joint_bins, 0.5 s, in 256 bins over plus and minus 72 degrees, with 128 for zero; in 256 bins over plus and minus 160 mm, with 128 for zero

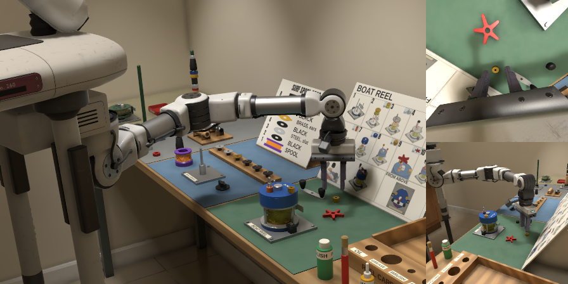R joints -18 93 90 71 87 92 89, 836 -186 56, -1 1 -100, -62 78 1, 35. Torso joints 594. Camera -443 -1269 744, 60 74 -31, 76 -65 -8

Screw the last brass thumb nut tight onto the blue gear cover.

130 126 130 123 129 126 119 81 128
